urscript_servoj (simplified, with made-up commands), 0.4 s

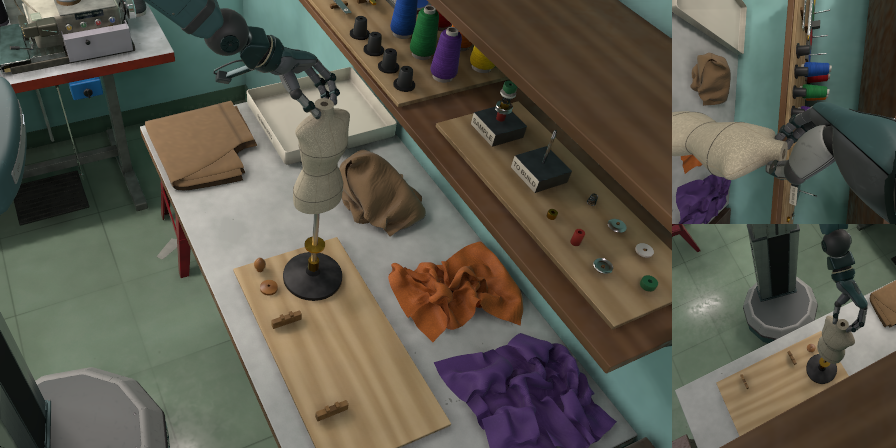R joints -2 28 108 -9 -57, 698 4 524, 47 -49 -74, 72 69 0, 30, tips 15 23 124, 24 69 125, 6 68 125. Torso joints 968. Camera 410 -994 1317, 22 65 -73, 97 -25 7
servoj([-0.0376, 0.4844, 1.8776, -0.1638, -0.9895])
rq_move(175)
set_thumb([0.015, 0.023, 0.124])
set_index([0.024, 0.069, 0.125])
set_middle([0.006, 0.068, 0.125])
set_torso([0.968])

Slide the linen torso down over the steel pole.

servoj([-0.0378, 0.6506, 1.8861, -0.3384, -0.9896])
rq_move(214)
set_thumb([0.018, 0.060, 0.109])
set_index([0.021, 0.048, 0.118])
set_middle([0.005, 0.050, 0.117])
